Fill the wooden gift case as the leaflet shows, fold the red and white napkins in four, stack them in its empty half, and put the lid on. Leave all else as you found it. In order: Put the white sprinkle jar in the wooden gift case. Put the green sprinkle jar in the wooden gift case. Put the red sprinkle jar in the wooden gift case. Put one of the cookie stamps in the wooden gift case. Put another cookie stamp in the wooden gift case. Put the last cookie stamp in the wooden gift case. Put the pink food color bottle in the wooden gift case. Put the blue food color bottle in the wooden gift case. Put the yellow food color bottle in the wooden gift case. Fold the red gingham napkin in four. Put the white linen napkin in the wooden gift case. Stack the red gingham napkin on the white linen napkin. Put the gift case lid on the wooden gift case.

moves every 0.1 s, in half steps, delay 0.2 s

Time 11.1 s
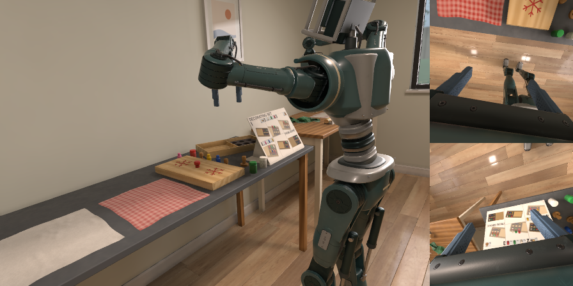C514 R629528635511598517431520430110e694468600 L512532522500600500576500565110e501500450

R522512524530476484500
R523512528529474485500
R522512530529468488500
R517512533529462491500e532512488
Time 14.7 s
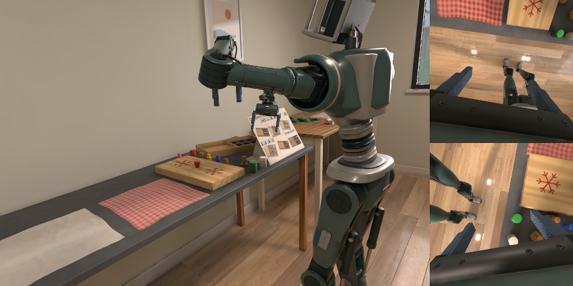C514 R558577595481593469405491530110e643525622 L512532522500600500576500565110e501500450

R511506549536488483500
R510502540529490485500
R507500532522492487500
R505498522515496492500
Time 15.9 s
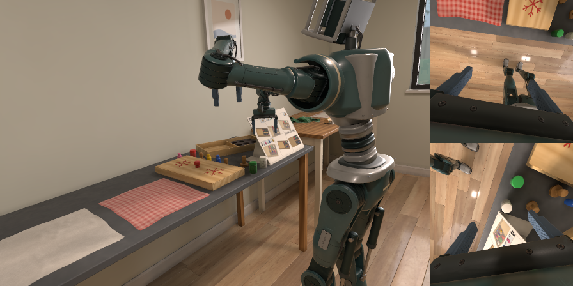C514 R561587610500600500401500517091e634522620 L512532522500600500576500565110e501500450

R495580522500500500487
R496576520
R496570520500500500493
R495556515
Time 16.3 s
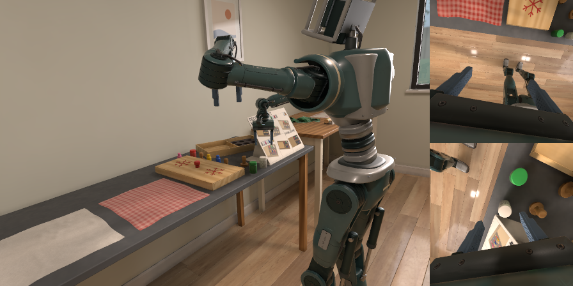C514 R560604615501600500401501517069e632531618 L512532522500600500576500565110e501500450

R497540510
R498520506
hold
hold
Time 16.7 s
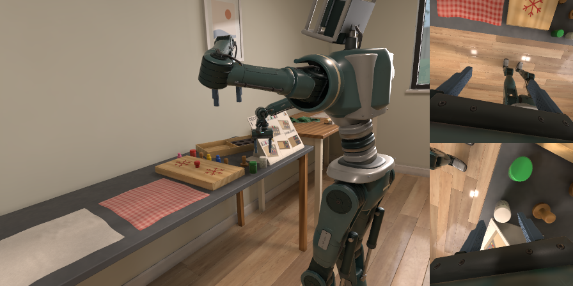C514 R559613617501600500401501517064e630535615 L512532522500600500576500565110e501500450

hold
R500514500500500500497
R499528502499500502492
R499544502
R499548502502500501500
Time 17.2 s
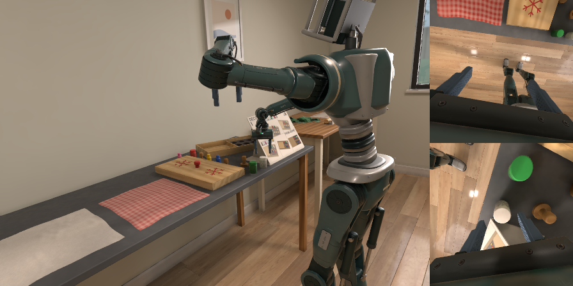C514 R559615617500600500401500517057e630537615 L512532522500600500576500565110e501500450

R500542500
R500530500
R499516502
hold
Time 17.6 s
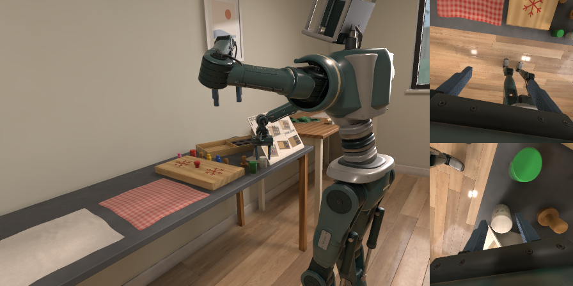C514 R559624618500600500401500517056e628541613 L512532522500600500576500565110e501500450

hold
hold
R500498500500500500496
hold
hold
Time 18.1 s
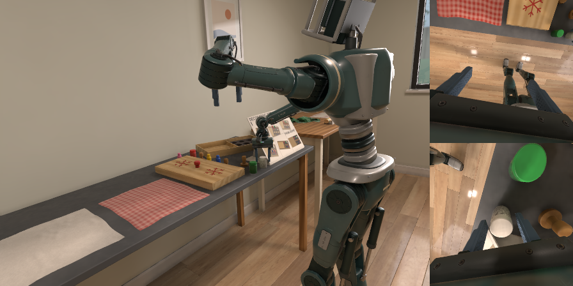C514 R559625618500600500401500516056e628542612 L512532522500600500576500565110e501500450

R500500500500500500496
hold
R500500500500500500496
hold
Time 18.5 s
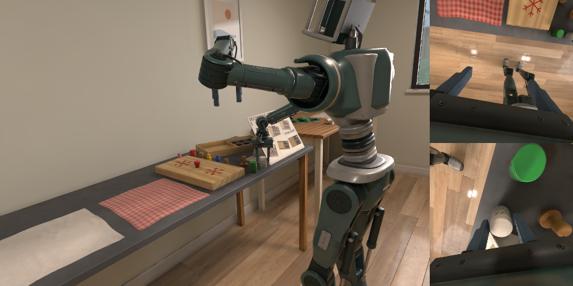C514 R559625618500600500401500516048e628541612 L512532522500600500576500565110e501500450

R500500500500500500496
hold
R500500500500500500496
hold
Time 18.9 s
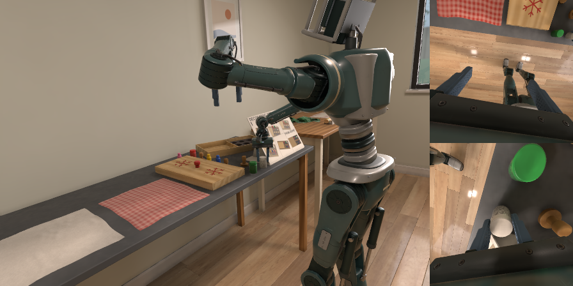C514 R559625618500600500401500516040e628541612 L512532522500600500576500565110e501500450

R500500500500500500496
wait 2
R500476500
R501446498
R503418497
R504404495498502499500
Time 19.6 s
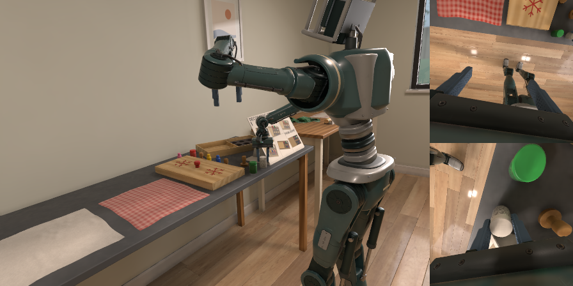C514 R559622618500600500401499516039e629539614 L512532522500600500576500565110e501500450

R507396495498510499500
R511398493498518499500
R516400490498524499500
R519398490500530500500
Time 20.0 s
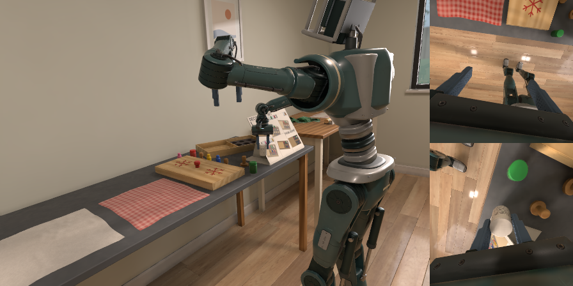C514 R560601617500600500402500521039e634528619 L512532522500600500576500565110e501500450

R525400492500532500500
R530404496498532499500
R534416503498534499500
R538430508500534500500
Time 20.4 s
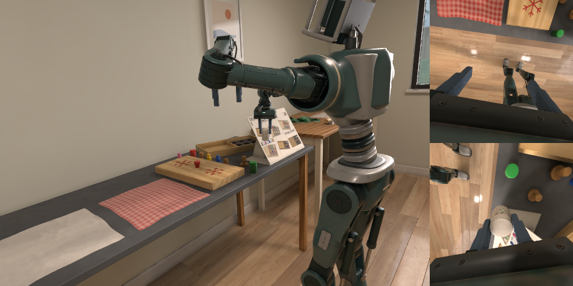C514 R565580615500600500409500541039e640519622 L512532522500600500576500565110e501500450

R542442512500534500500
R545446515498536499500
R547450519498536499500
R548452520500534500500
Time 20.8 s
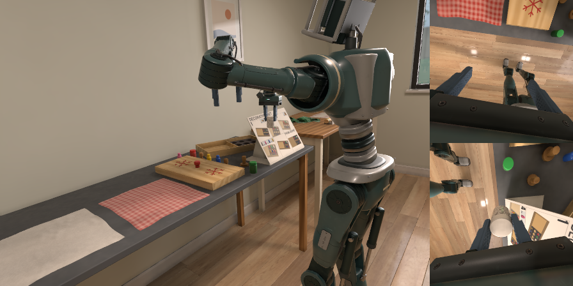C514 R573566617500600500422500563039e649513624 L512532522500600500576500565110e501500450

R547458519500532500500
R544462516498530499500
R535468514500524500500
R525476511500518500500
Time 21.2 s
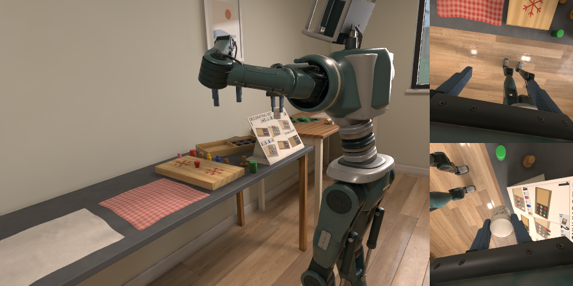C514 R583556621499600500440500580039e658509624 L512532522500600500576500565110e501500450

R513488506
hold
hold
hold
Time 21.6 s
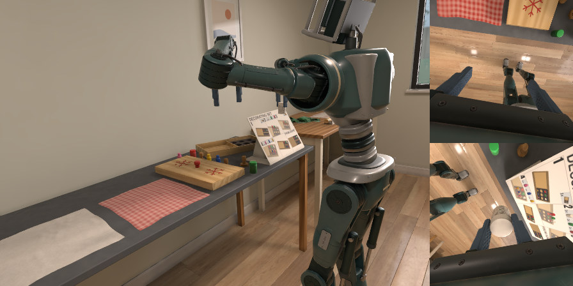C514 R587552623500600499449500586039e662508624 L512532522500600500576500565110e501500450

E491496
E468483
E435465
E402448
E381437
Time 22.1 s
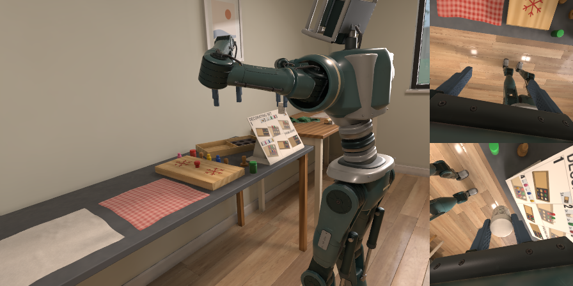C514 R587552623500600499449500586039e662508624 L512532522500600500576500565110e501500450

E377434
E391442
E422458
hold
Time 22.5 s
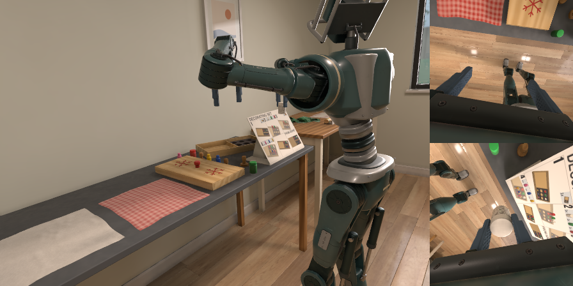C514 R587552623500600499449500586039e662508624 L512532522500600500576500565110e501500450

hold
hold
hold
hold
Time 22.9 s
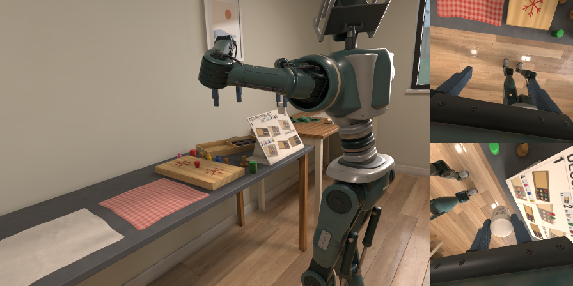C514 R587552623500600499449500586039e662508624 L512532522500600500576500565110e501500450

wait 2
B502498504
B506493515
B513486531
B520480547
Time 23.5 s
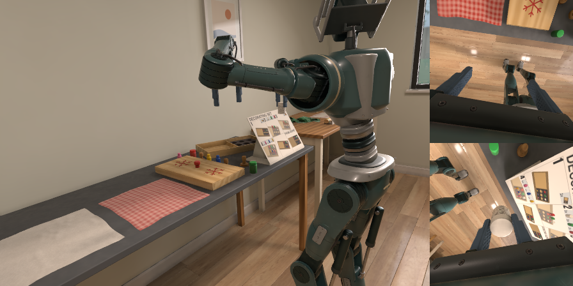C514 R586552623499600500447500585039e660508626 L512532521500600500575500566110e502500450

B526475559
B529471567
B531469572
B531470571
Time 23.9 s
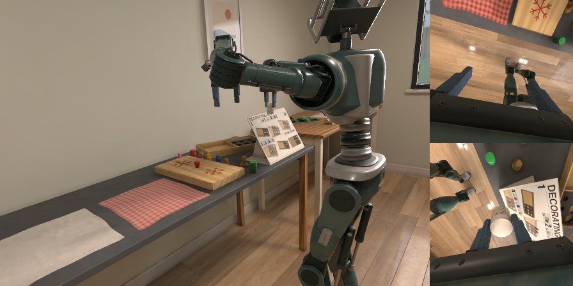C514 R567552629500600499434500575039e640508644 L511532516500600500563500578110e513500444

B529472567
B525475558
B520480546
B514487532
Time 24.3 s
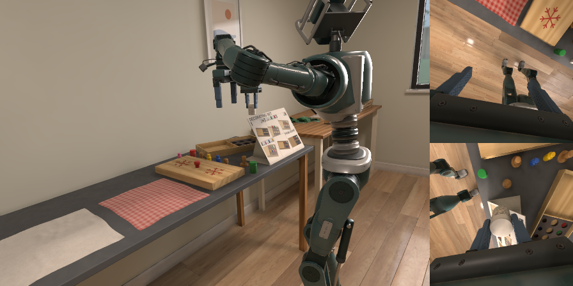C514 R543552633500600499421500561039e612508661 L510532511500600500547500588110e527500441

B506494516
R501498498
B500500500
B501499502
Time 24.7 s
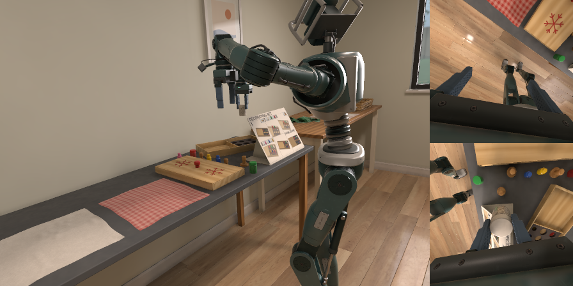C514 R536552632500600499417500556039e602508665 L510532509500600500541500591110e531500440

B502497505
B503497507
B504496508
B504496510
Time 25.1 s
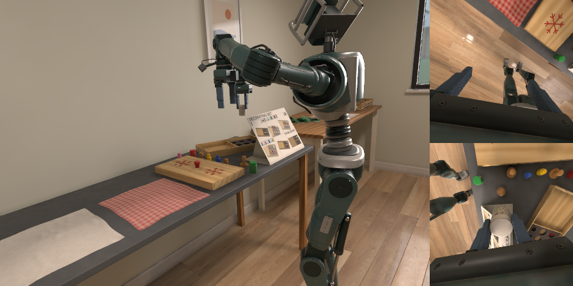C514 R535552633500600499417500555039e601508666 L510532509500600500540500592110e532500440

B505495511
B505494512
B505494513
B506494515
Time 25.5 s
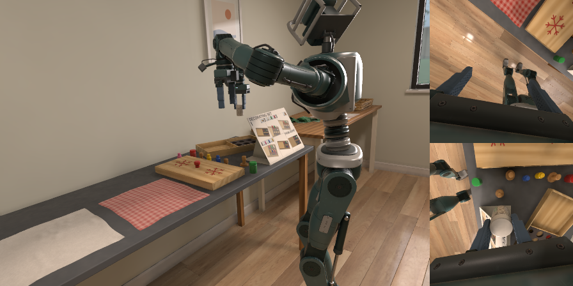C514 R531552632500600499415500553039e596508668 L510532508500600500537500593110e534500440

B507493515
B507493516
B507492517
B507492517
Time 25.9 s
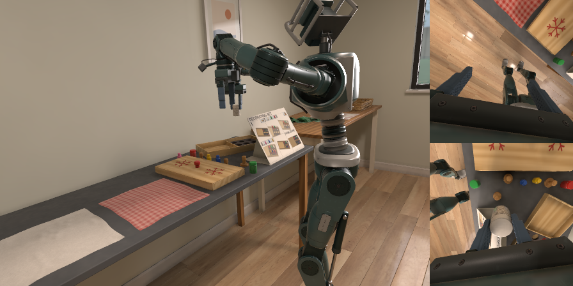C514 R525552632500600499413500549039e589508671 L510532507500600500533500594110e537500439

B507492517
B507493518
B507492518
B508492518
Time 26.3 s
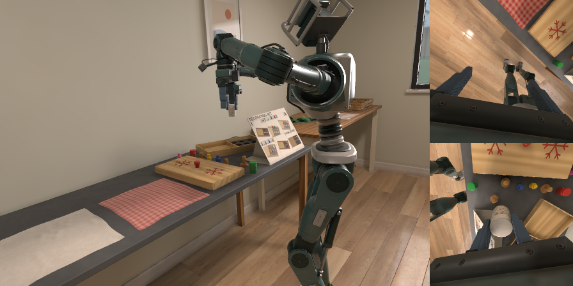C514 R518552631500600499410500544039e581508673 L511532505500600500528500596110e541500439

B508492518
B507492518
B507492518
B507493517
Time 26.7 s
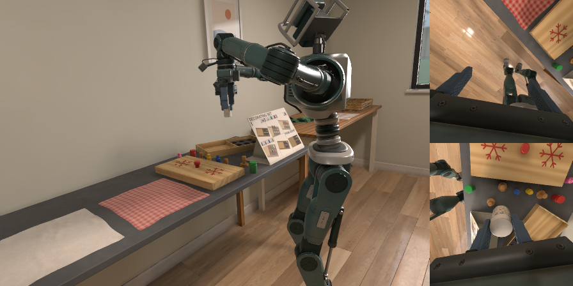C514 R513552630500600499408500539039e572508675 L511532504500600500523500597110e545500440

B507493516
B506493515
B506493514
B505494513
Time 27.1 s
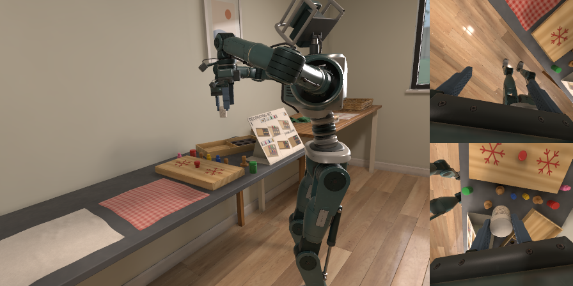C514 R507552628500600499406500535039e564508676 L512532502500600500518500598110e548500440

B505495513
B505495511
B504496510
B503496508
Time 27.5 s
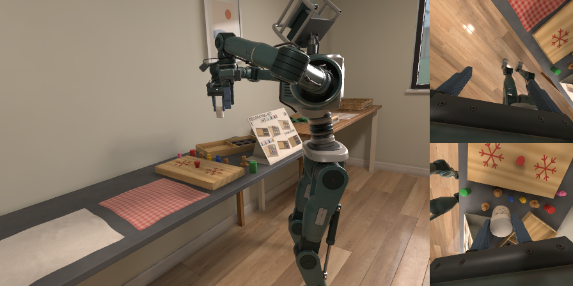C514 R503552627500600499405500531039e558508677 L512532501500600500515500599110e551500440

B503497507
B503497505
B502498504
hold
